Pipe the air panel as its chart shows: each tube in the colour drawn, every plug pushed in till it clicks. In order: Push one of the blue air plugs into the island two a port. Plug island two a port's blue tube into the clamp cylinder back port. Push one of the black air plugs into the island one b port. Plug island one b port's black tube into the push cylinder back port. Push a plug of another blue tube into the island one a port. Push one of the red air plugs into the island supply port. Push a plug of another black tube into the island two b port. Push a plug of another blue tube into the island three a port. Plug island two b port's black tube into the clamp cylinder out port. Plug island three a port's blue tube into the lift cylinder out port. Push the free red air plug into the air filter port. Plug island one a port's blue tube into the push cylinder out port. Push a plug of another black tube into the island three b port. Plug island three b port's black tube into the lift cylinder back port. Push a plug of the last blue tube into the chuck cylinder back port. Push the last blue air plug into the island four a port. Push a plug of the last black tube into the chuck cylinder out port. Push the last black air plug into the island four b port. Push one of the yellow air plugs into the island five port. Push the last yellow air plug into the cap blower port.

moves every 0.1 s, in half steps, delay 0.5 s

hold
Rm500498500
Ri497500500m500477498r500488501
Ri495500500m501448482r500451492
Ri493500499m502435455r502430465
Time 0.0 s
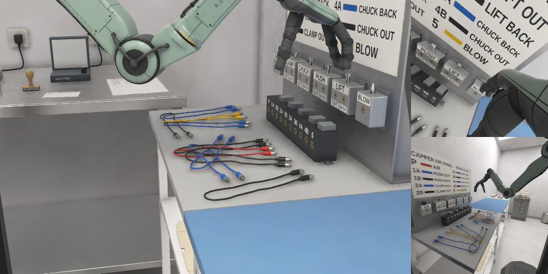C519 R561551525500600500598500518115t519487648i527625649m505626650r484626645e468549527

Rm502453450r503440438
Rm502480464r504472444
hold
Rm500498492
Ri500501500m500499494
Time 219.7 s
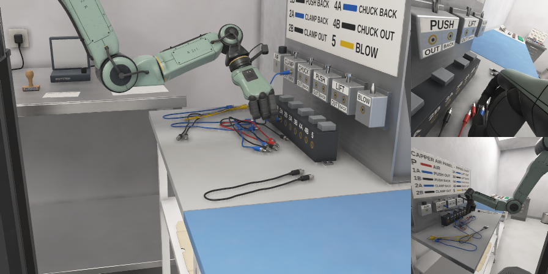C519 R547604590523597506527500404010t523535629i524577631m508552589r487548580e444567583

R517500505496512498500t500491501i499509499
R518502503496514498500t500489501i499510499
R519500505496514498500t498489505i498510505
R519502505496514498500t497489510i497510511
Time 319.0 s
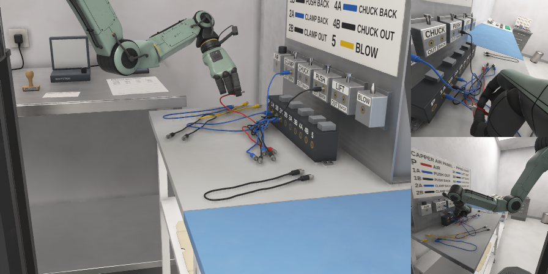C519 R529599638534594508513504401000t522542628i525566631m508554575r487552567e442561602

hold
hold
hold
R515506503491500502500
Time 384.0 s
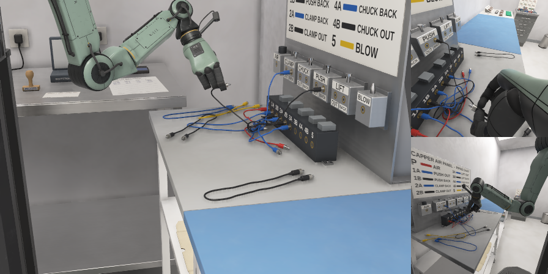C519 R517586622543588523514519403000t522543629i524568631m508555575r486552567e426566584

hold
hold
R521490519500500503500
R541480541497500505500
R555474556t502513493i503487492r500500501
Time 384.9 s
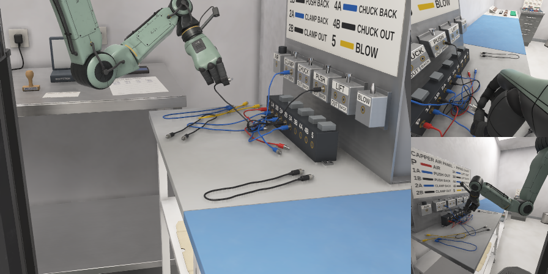C519 R520583626544586525516520403000t522543629i524568631m508554576r486552567e429565587

R560498534487498518500t502518490i502482488
R558504528487498518500t503520488i502480486
R557506523488498514500t504522487i504478485
R552508520492496512500
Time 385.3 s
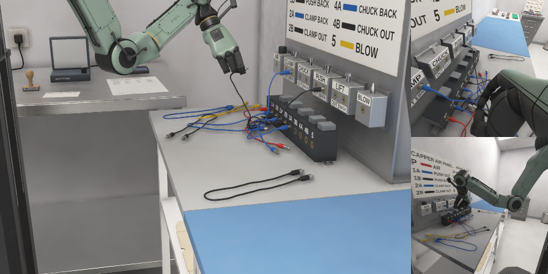C519 R533578639540589523516518403000t523543629i525568631m508554576r486552568e444557601

R549510517493496508500i505479485
R546510512495498507500
R536510510
R525510508
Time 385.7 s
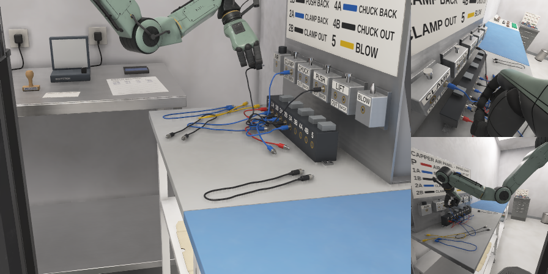C519 R546578647528595514515510402000t522543629i525568631m508554576r486552568e459544613

R512508506
R503502503
Rt503518490i504482488m500501499r500500499
Rt502514492i503486491m500501498r500501498
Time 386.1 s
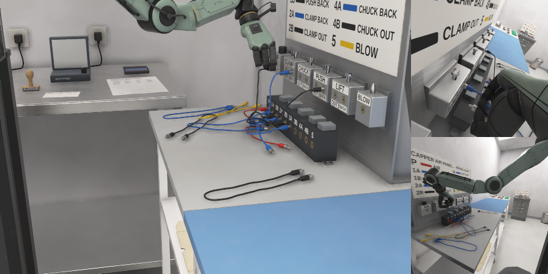C519 R557580650521597509516505401000t523543629i524568631m508554576r486552568e471531620

Rt502513494i503487492m500501499
Rt502515492i503485490r501500500
Rr500500501
Rt501511495i500488493
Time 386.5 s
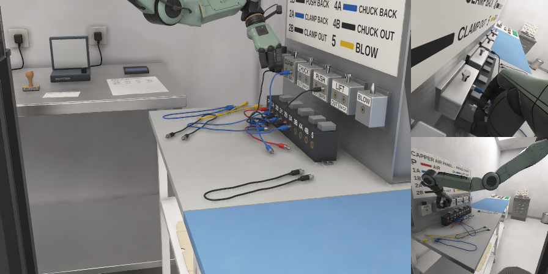C519 R561582651520598509516505402000t523543629i524567631m508554576r486552568e473527621

R500498500t501510495i501489493m500499501
R504496502499500498500t502511494i502488493
R508496504t502512494r500499500
R511498504t502510494i502489493
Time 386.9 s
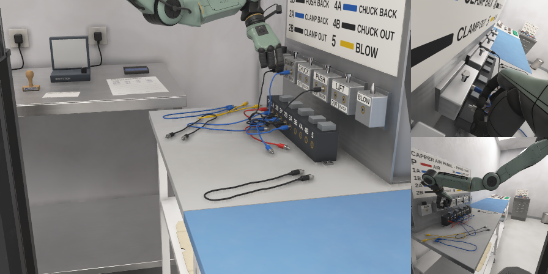C519 R561582651520597509517506402000t523543629i527568631m508555574r486553566e473527621

R510500502498498501500
R510498502
R511496501
R508498501
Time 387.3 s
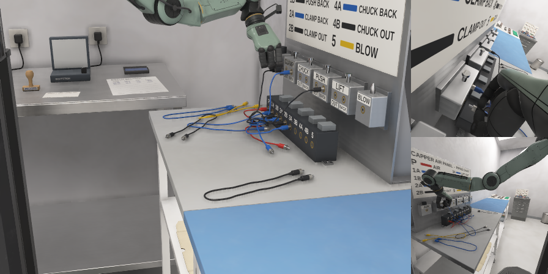C519 R561581652521597509517505402000t523543629i524567631m508554575r486553567e473527622

R507498502t502512494i503488493
Rt502515493i503486491
Rt502517491i503484489
R503498503502500499500t503518490i502480486
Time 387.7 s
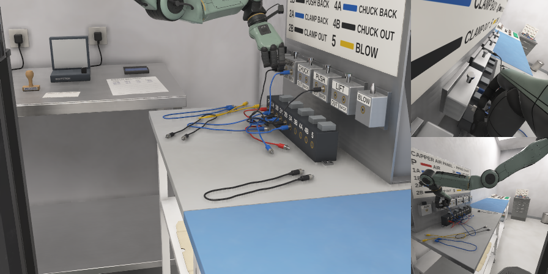C519 R563581652520598508518504402000t523542629i524567631m508554575r486552567e475524623

Rt504520488i502478484
Rt504521487i503477483
R501500502t505520488i504479485
Rt505522487i505477484
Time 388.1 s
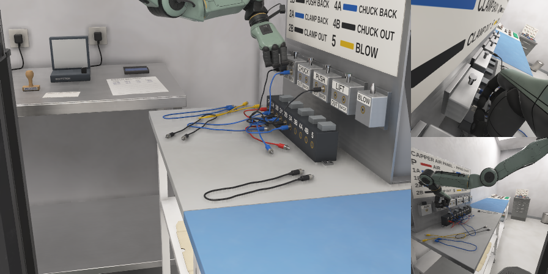C519 R564581652520598508517504402000t523544629i527568632m508554575r486552567e476522623

hold
R504500502i505478484
R507496502
R510496502
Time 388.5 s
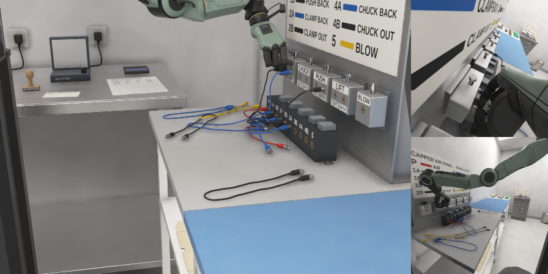C519 R564581652521597508517504402000t522543629i525568632m508554575r486552567e476522623

R515496503
R517496505
R518498503
R521496504
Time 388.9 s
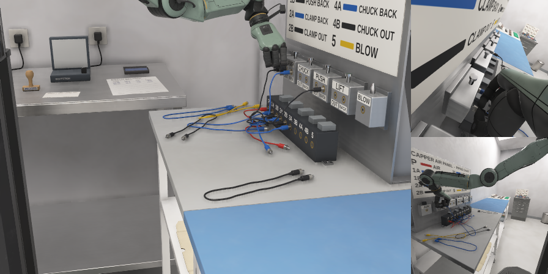C519 R564581652521598508518504402000t522543629i524568631m508554575r486552567e476522623

R525496506t504522486i505478485
R522498505
hold
R518496503
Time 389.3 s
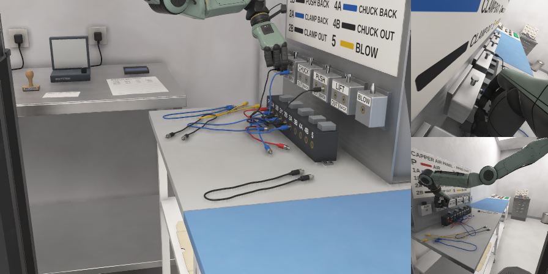C519 R565581653520598508517504402000t522544629i524568631m508554575r486552567e478520624

hold
hold
R510496502
R501496502t505517490i504483489
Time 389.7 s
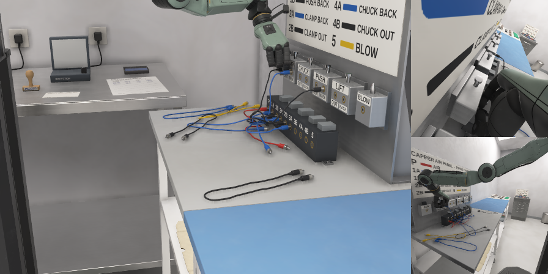C519 R567581653520598508517504402000t520544629i524568632m508554575r486552567e480516625

R500496500t501506497i501494497
Rt500499500i500501500
hold
Rt500499500i500501500
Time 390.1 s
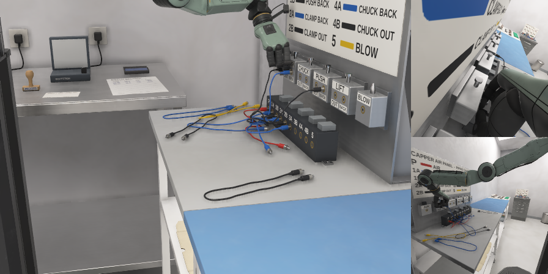C519 R567581653521598508517504402000t519544629i524568632m508554575r486552567e480516625

Rt500499500i500501500
Rt500497500i500503500
Rt501493500i499507499m500499504r500499504
Rt502494500m500498508r500499506
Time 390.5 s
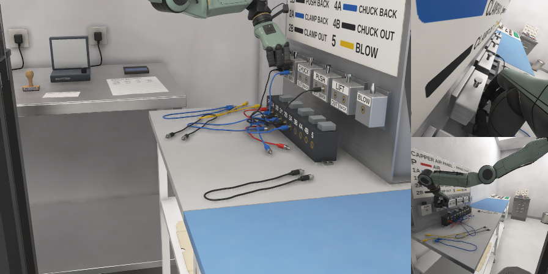C519 R567581653521597508517505402000t519543629i524569632m508554575r486552567e479518624

Rt502497500m500498509r500499507
Rt502500500i500502500m500499508r500499507
Rm499501506r500499506
Ri500501500r500498505
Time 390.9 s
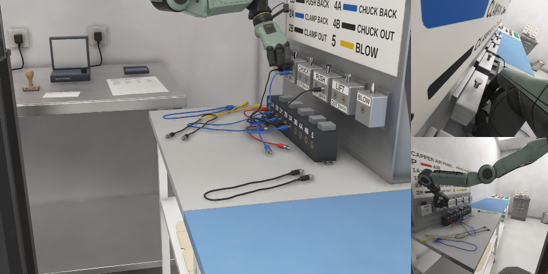C519 R567581653521597508517505402001t519542629i524570632m508554575r486552567e479518624

Rm500501502
Rm500500502
hold
Rm500500501
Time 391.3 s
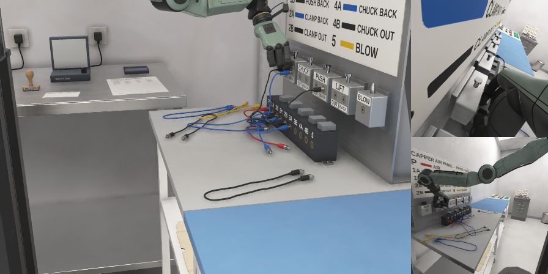C519 R567580653521597508517504402007t521537629i524575631m508551585r486550575e479518624

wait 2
R496494498505500493500t500498500i499503500
R489488493508500488500
R484484493510500487500
R481484492512502486500i500499500
R467488485510504487500i500499500
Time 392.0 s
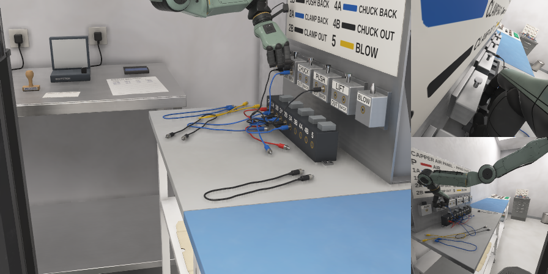C519 R567580653521597508517504402008t522537629i524575630m508552590r486548580e479518624

R453492476508506491500
R443496471509506492500
R433502464509508492500
R423508459509510492500
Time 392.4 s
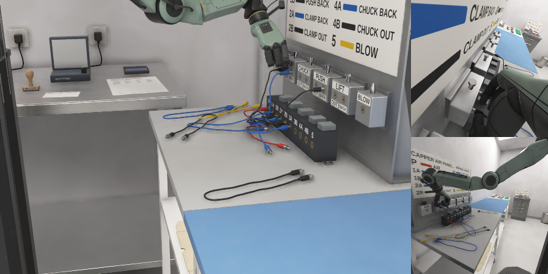C519 R565578652527595513518508402011t522536629i523578630m508552590r486548580e473528620

R423514449512516493500
R431524430518526491500
R446536410522536492500
R467546395525546493500
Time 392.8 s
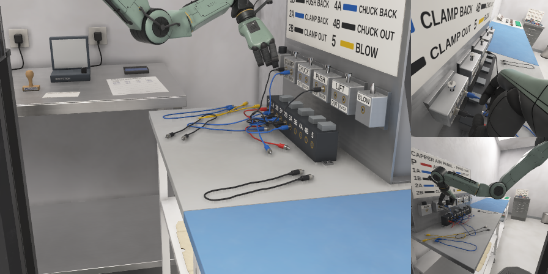C519 R556576648536591519515515402011t522535629i523577630m508552590r486548580e463542613

R484550387525554496500
R492552385521556501500
R495550389517556505500
R495550389514558504500
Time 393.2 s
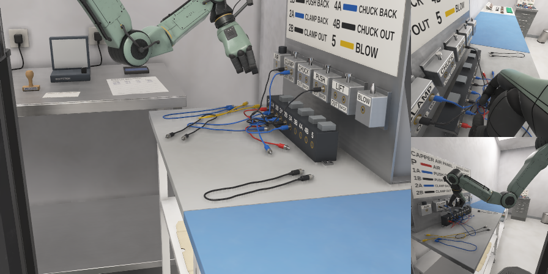C519 R541578636545586524504525403011t522535629i523577630m508552590r486548580e449555601

R502548393509554505500
R519542405505546506500
R541536423502536509500
R560532444499522511500
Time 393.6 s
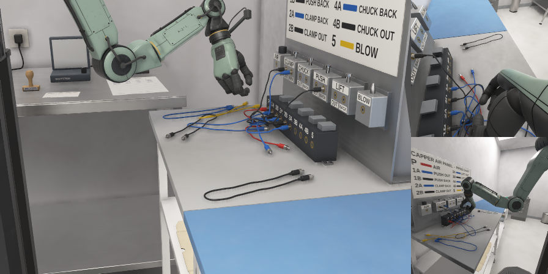C519 R536589612556580520470542415011t522535629i523577630m508552590r486548580e441562588

R564526461495510517500
R548522477493504523500
R533518486493502526500
R517510492494500521500
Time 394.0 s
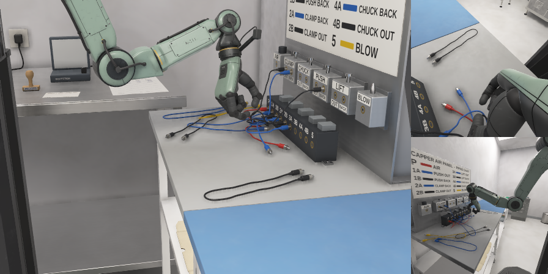C519 R538599588558581503438547438011t522535629i523577630m508552590r486548580e444562581

R506502498
hold
hold
hold
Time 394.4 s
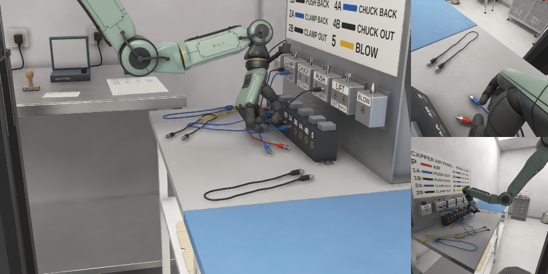C519 R550606578547588495425537444011t522535629i523577630m508552590r486548580e461554582

R499502498501502502500
R494512492501504507500
R487524484500506513500
R481534479500508516500
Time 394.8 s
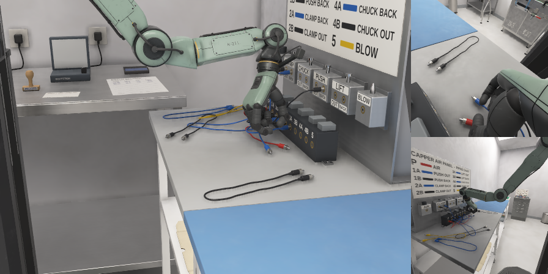C519 R552608577539592492422528443011t522535629i523577630m508552590r486548580e468550583

R480538478501510517500
R485536481501508514500
R491532489502506509500
R495526494501502504500
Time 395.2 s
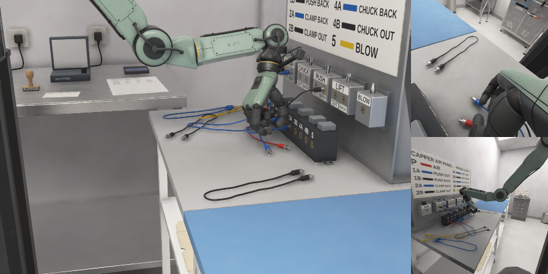C519 R551609576536593492421526445011t522535629i523577630m508552590r486548580e468549582

R499518498
R498510501
hold
R500502500
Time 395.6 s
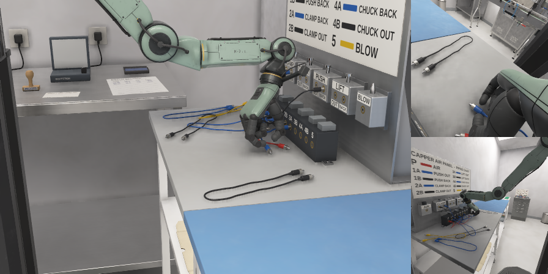C519 R547617572525596490415517450011t522535629i523577630m508552590r486548580e473546581

hold
hold
hold
Rt500501500i500499501
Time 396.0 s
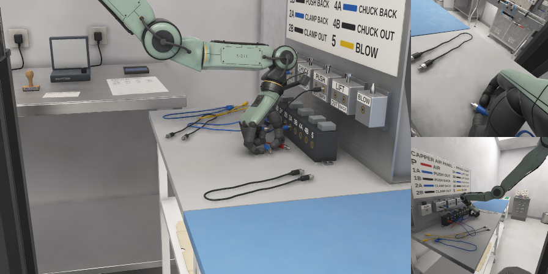C519 R546621571523597490414515451010t522535629i523577630m508552590r486548580e474545581

Rt500505500i500496501
hold
Ri500495500
Ri500495500
Rt500501500i500495500
Rt500497500i500500499
Rt501500499i500499499m500500498r500500499
Rt501504497i501497498m500499496r500500496
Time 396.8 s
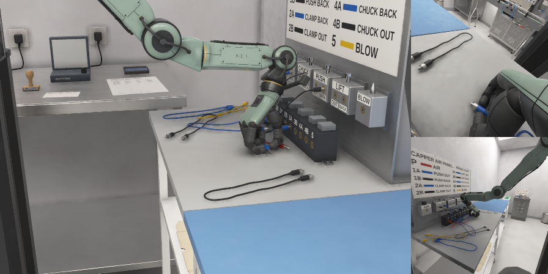C519 R546621571523597490414515451004t522539629i524573631m508552590r486548580e474545581

Rt501507497i501494498
Ri501494498m500500496r500500496
R500502500i501494498m500500496r500500497
Rt501505499m500500496r500500497
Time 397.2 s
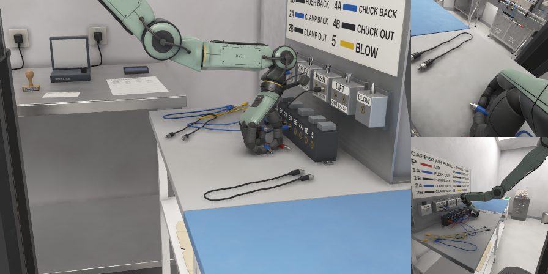C519 R546621571523597490414515451004t522538629i524570630m508552590r486548580e474545581

Rm500500496r500501497
Rt501506498i501494498m500500496r500501497
hold
Rm500500497r500501497
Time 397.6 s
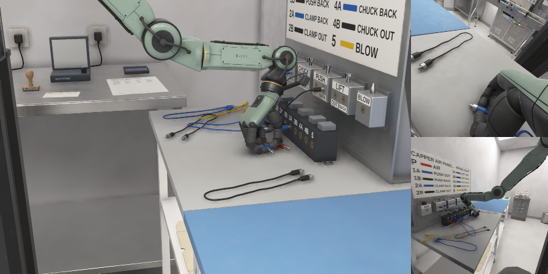C519 R546621571523597490414515451000t522541627i525568630m508552585r486548575e474545581

hold
Ri501494497m500501498r500501498
hold
Rt502511496i502490495m500501500r500501500
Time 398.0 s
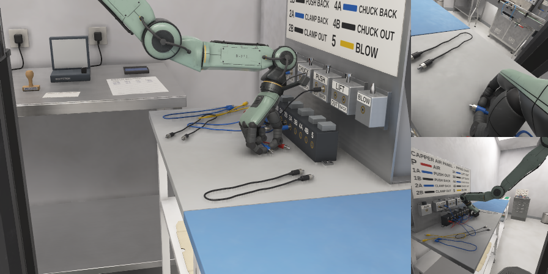C519 R546621571523597490414515451000t522541628i525567630m508552580r486549571e474545581

Rt503518491i503484490
Rt503522488i504480487m500501500
Rr500501499
Rt505523488i504480487m500501499
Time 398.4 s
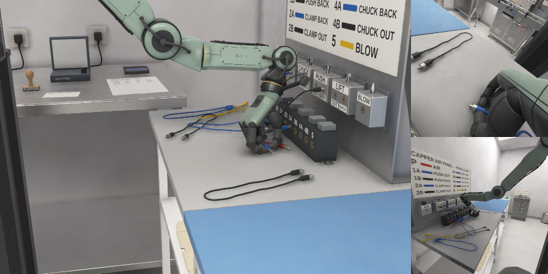C519 R546621571523597490414515451000t522540628i525567630m508553577r486550569e474545581

hold
Ri504481488
hold
hold
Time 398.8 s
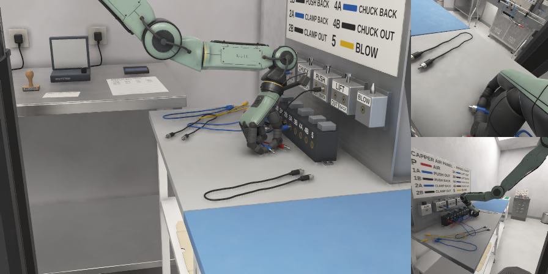C519 R546621571523597490414515451000t521542628i525566629m508554577r486551569e475545581

hold
hold
R500496497500498500500
R496480485500490497500
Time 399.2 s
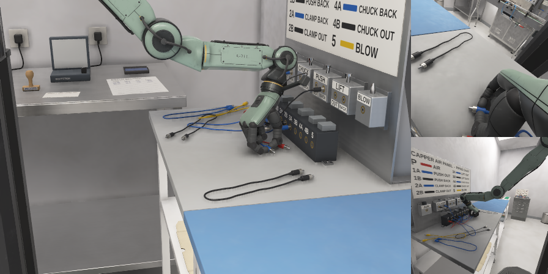C519 R546621571523597490414515451000t520542628i525565629m508554576r486552568e475545581

R491464469499482496500
R489454460498474494500
R490450459499466493500
R494450461498458491500
R501446460498450488500
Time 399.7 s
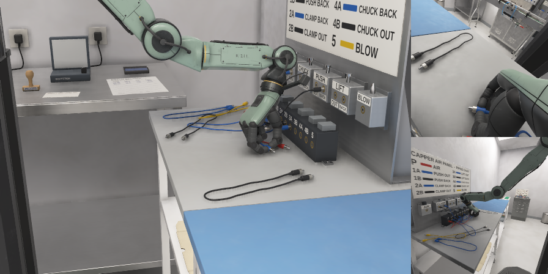C519 R546620571523597491415515449000t520542628i525565630m508554576r486552568e474545581

R508440462499444486500
R521432472499440486500
R533428481500440487500
R545430489503446487500
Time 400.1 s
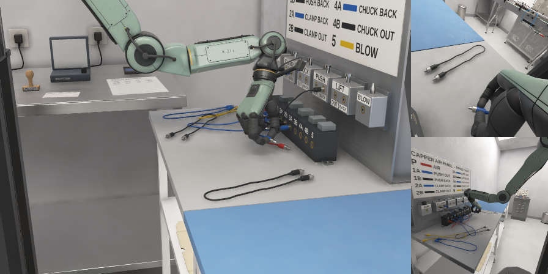C519 R545610563529596497430519432000t521541628i525565630m508554576r486552568e464553577

R553436496504452489500
R559448504504462492500
R563462508503474495500
R567478513502486496500
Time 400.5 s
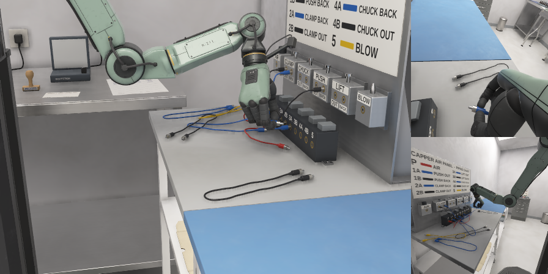C519 R548596557537592511467524409000t521542628i525565630m508554576r486552568e452559573

R567486513500492497500
R560492514
R548500512502498499500t504522487i504480485
R536504510
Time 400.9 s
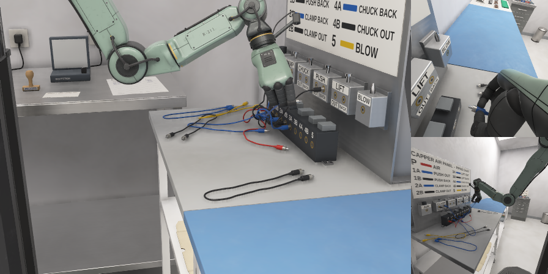C519 R560584558536590526500528404000t522542628i525565630m508554576r486552568e454558570

R527506504
R514504502
hold
hold
